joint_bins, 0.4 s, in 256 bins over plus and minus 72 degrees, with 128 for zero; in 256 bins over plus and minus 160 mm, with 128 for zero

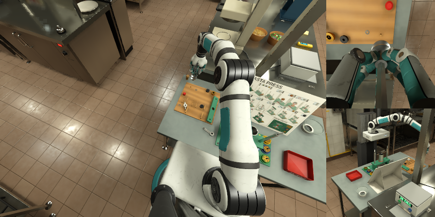R joints -23 60 54 0 66 -13, 718 278 187, 0 0 -100, 81 59 0, 17, tips 0 -16 147, 16 -5 147, 10 14 147, -10 13 147, -15 -5 147. Torso joints 722. Base. Camera 3 215 889, 43 19 -88, 41 -91 0

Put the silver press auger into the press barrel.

128 122 124 128 139 128 4 128 128 128 128 128 128 128 128 128 128 128 128 128 128 128 128 128 128 128
